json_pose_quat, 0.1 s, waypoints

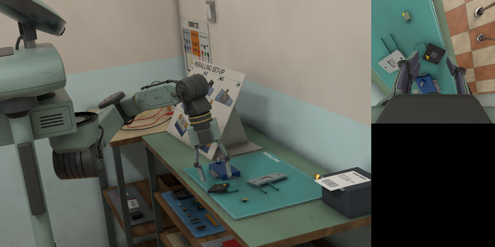R 588 -20 60, 13 -12 -98, -93 33 -16, 63. Camera 111 -1446 638, 26 92 -27, 95 -30 -11
{"arm": {"position": [0.588, -0.020, 0.060], "rotation": [0.017, -0.572, 0.815, -0.088], "gripper": 0.063}}

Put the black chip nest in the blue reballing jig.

{"arm": {"position": [0.588, -0.021, 0.057], "rotation": [0.024, -0.485, 0.870, -0.083]}}
